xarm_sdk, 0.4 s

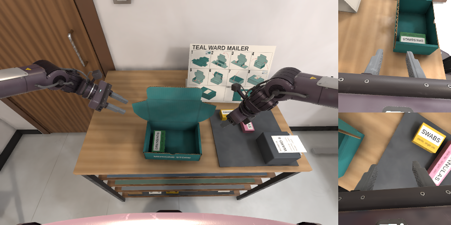R 515 -260 121, 23 17 -96, 58 -81 0, 68. L 549 189 179, -2 -77 -64, -100 3 0, 44. Base. Head 0 53. Camera 131 0 688, 60 0 -80, 0 -100 0
right.set_servo_cartesian([515.0, -260.2, 121.2, 180.0, -16.7, 35.5])
right.set_gripper_position(522)
left.set_servo_cartesian([548.9, 188.9, 178.5, 179.6, -50.0, -91.2])
left.set_gripper_position(341)
base.move(0.0, 0.0, 0.0)
head.move(0.0, 52.7)

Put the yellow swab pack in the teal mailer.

right.set_servo_cartesian([575.1, -285.8, 120.7, 180.0, -16.9, 68.1])
left.set_servo_cartesian([548.5, 188.6, 179.1, 179.6, -50.1, -91.2])
base.move(0.0, 0.1, 0.0)
head.move(-0.2, 52.6)
